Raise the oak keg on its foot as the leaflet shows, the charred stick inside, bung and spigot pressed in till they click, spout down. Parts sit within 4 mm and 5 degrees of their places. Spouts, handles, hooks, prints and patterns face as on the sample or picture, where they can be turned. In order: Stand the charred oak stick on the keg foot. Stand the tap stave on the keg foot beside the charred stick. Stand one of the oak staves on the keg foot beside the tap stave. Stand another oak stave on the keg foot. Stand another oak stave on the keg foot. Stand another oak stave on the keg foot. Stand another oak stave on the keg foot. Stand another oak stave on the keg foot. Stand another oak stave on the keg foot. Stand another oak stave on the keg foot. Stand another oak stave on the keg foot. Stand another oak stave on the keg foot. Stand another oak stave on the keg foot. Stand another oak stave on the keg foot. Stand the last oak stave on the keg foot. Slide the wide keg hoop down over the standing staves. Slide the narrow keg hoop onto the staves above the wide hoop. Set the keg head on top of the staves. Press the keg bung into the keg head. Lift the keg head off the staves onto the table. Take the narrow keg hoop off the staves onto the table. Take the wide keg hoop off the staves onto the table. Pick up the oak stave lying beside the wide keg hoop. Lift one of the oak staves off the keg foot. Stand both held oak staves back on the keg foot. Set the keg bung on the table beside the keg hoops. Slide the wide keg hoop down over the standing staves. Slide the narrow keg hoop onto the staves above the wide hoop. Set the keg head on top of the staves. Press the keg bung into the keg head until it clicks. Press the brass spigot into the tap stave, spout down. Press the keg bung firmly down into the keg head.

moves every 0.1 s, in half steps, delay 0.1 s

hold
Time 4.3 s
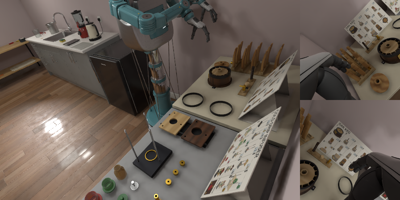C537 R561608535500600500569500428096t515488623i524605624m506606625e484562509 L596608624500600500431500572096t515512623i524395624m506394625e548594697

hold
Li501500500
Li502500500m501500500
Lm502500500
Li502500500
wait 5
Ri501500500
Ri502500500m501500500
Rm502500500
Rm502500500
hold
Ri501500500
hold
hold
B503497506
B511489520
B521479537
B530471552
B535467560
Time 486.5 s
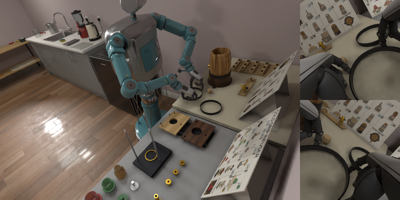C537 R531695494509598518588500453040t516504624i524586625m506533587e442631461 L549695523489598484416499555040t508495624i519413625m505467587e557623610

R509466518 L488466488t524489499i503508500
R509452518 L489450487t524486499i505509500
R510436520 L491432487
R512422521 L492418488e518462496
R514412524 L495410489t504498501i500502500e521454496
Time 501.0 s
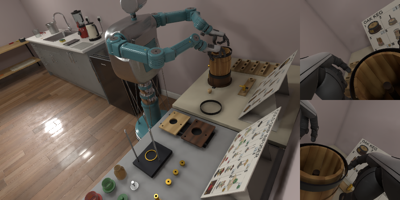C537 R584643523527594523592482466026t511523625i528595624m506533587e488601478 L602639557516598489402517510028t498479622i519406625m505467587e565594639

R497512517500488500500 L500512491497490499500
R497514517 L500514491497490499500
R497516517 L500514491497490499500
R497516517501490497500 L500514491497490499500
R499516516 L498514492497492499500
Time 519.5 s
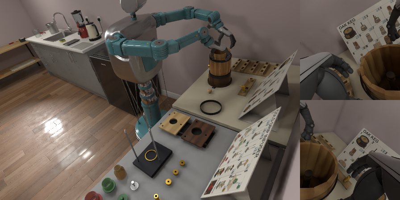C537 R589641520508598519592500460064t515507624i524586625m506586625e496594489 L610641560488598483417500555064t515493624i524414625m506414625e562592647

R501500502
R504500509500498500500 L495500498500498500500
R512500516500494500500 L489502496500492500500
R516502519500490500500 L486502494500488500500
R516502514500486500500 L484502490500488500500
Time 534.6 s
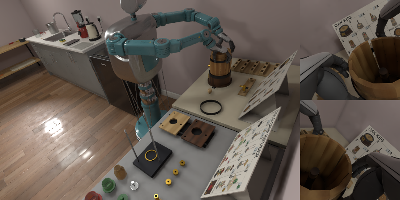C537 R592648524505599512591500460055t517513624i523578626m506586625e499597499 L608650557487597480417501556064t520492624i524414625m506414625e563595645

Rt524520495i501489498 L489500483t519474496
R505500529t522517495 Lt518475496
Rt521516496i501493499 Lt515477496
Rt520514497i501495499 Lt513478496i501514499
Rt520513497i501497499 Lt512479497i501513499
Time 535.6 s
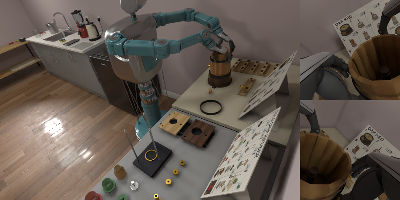C537 R591648524506599513591500460054t519514624i524579625m506586625e498597498 L608650557487597480417500555059t521490625i523417626m506414625e562595646

Rt515504499i502505500 Lt509483498
R504500527t514503499i502504500 L488500481t509484498i503508499
R501500524505500497500t514503499i502504500 L488500484498502501500t508485499i503508500
R498500519e498496496 L489498487t508486499
R495500513t514504500i501501501 L489498492t507487499i502508500
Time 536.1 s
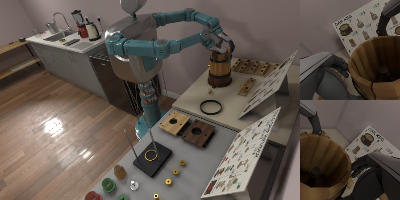C537 R591648524506599515592500460063t517509624i525587625m506586625e498597497 L608650557487597481417500555058t519488625i525415625m506414625e562595646

R495500512 L491500495497500499500t507489499i501508500
R495500509t512504500i500499501 L492500497t506491499
R496500506t511504500i500498500 L495500498t505493499
Rt510504500i500497500 Lt504495499i500506499
Rt508504500 Lt503497500i500505500
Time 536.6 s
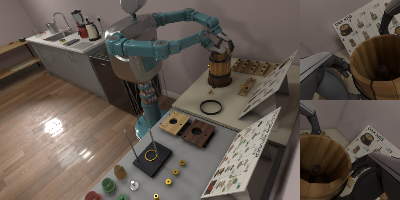C537 R589648524507599515592500460063t520509625i525587626m506586625e497597494 L607650558488597480417501555054t519484624i525418625m506414625e562595647

Rt507503500 Lt503499500i500503500
Rt506503499 Lt502501500i499502500
Rt505503500i499498499 Lt501502500i499501500
Rt504503500 Lt501503500
R501500506t503502500 Lt500503500i500499500
Rt503502500 L498500496t500504500
Rt502502500 Lt500504500i500498500
Lt500504500i500498500
Rt501502500 Lt499503500i500497500
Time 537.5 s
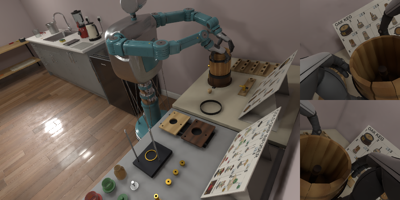C537 R589648525507599516592500460063t518509624i524586625m506586625e497597494 L607650557487597480417501555062t517492624i524416625m506414625e562595647

R501500502t501501500 L501500502t499503500
R499500498t501501500i500499501 L502500504t499502500
R497500495t500501500 L505500506t499501500i501499500
R496500491 L507500510t499499500i500499500
R495500485504500498500t498500500 L509496513502500499500t499499500
R495498480t497499500i500501500 L512492514504500498500
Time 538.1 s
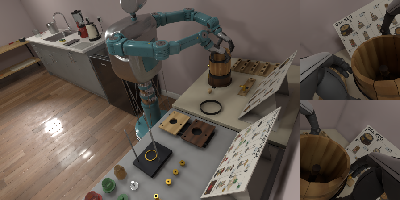C537 R589648523507598516592500460062t518509624i524585626m506586625e496597492 L608650559487597480417501556065t516493624i524414625m506414625e562595648

R495492476504500498500t497498500 L515484513505500497500
R496490479504500498500 L513484509
L507492505
hold
hold
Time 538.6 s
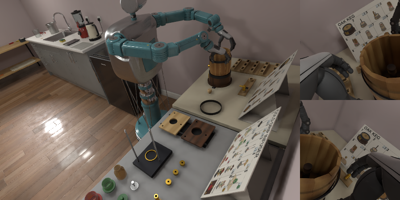C537 R588647519509598519592500460064t515508624i524586626m506586625e495597488 L611647561489598482417500556064t515493624i524413625m506414625e562594648

L500500500
R498502496 L500494500
R495502489 L500482500
R490502476 L499462498
R483504461500498500500 L497438495e504472496
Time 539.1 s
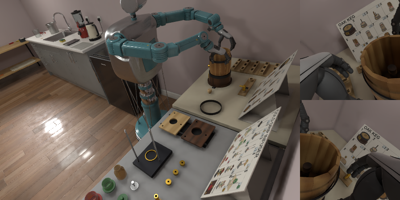C537 R587647518508598519592500460064t515507624i524586626m506586625e493598486 L611644562489598482417500556064t515493624i524413625m506414625e562593648

R476506447500496500500 L490430480
R471506436e466500445 L477446458500498500500
R469506428501496502500e461498444 L464468431503496501500
R466506423501496502500e459500444 L453486409503496501500
R466508423500496500500e456504448 L445498398500494500500
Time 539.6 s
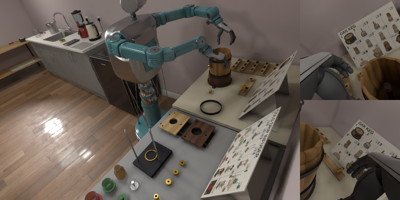C537 R579648500508598519593500463064t515507624i524586626m506586625e484598472 L604631548489598483416500554064t515493624i524413625m506414625e565588639

R464508424500496500500e454504452 L443500394500494500500
R465506426500494500500e455502455 L441500395500494500500
R466506423 L443500394500494500500
R466508423500496500500 L443502394500494500500
R468510427501496502500 L443500394499494498500e490496398
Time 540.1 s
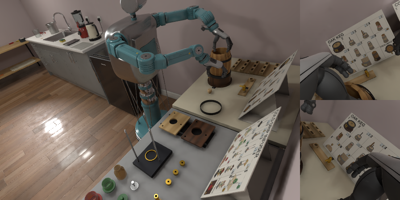C537 R571650482507598519594500466064t515507624i524586626m506586625e472599460 L590631523489598483413499549064t515493624i524413625m506414625e567588614

R470516430501496502500 L444508401e483498403
R472524434500496500500 L450518409498496501500e478504410
R473534442500496500500 L459538422498496501500
R478544451 L468560440500496500500
R481556458500498500500 L476584456
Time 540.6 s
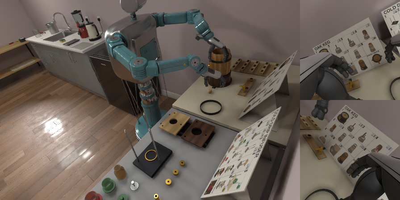C537 R562658463506598520595500470064t515507624i524586626m506586625e464602456 L576639497490598482411499545064t515493624i524413625m506414625e561591591

R484566463 L483602470499498498500
R486572467500498500500 L488612479e479556475
R488576470500498500500 L489618483e474556475
R489574474 L491616482e468558471
R488572475 L491614482498498501500e463560469
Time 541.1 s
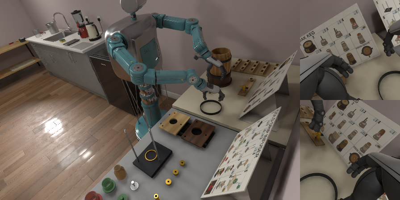C537 R559675455506598520596500472064t515507624i524586626m506586625e463611458 L573665492491598482411500545064t515493624i524413625m506414625e554606583

R489566478500498500500 L490606485e458556469
R492554479 L491590487e458548469
R495538485 L495566489
R496526491 L496544493
R498514496 L498524496
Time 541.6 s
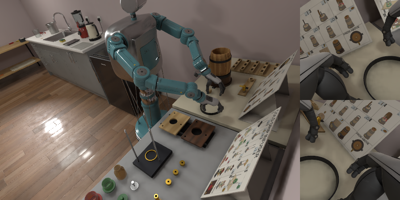C537 R556689450505598520596500472064t515507624i524586626m506586625e465618463 L571689488490598481410500544064t515493624i524413625m506414625e544617576

R499506498
hold
L500500500
hold
R500502500 L500502500
R500506500 L499506498e492512497
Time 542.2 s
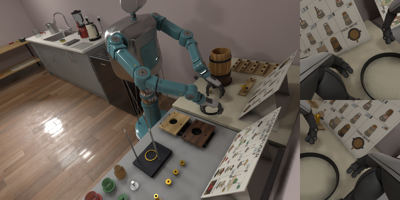C537 R556690450505598520596500472064t515507624i524586626m506586625e465618463 L571691488491598481410500544064t515493624i524413625m506414625e543618576

R502514504 L498514496e484520495
R501524506 L497522495e478520491
R502528508 L497528495
R502526508 L496526491
R504518512 L495518489
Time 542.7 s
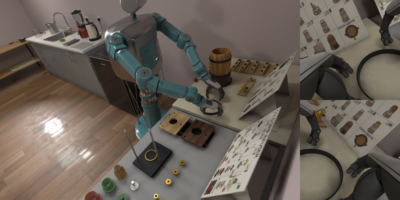C537 R557696451505598520596500472064t515507624i524586626m506586625e467621467 L570696486491598481410500544064t515493624i524413625m506414625e538622573

R504512513 L495510489
R504506513 L494506487
R504502513 L496504487
R504502513 L495502489
R506502513t502500500 L495502489i500501500m500499501
